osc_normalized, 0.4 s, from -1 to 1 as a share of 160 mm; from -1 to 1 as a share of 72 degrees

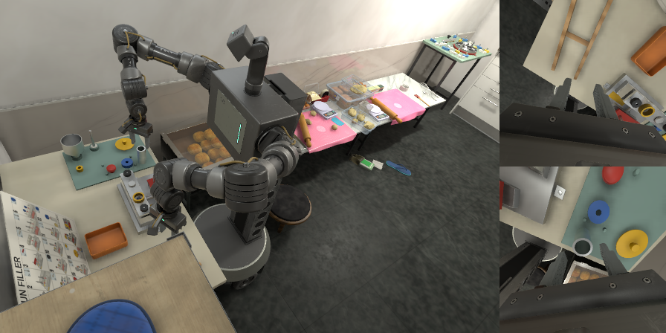R 406 -277 124, 0 0 -100, 65 -76 0, 60. L 487 254 202, 0 0 -100, 43 -90 0, 41. Base. Camera 684 779 1118, -48 -52 -71, -83 53 17

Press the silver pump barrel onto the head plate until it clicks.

[-0.001, 0.005, -0.021, 0.000, 0.000, 0.000, -0.08, 0.000, 0.000, 0.000, 0.000, 0.000, 0.000, 0.26, 0.000, 0.000, 0.000]
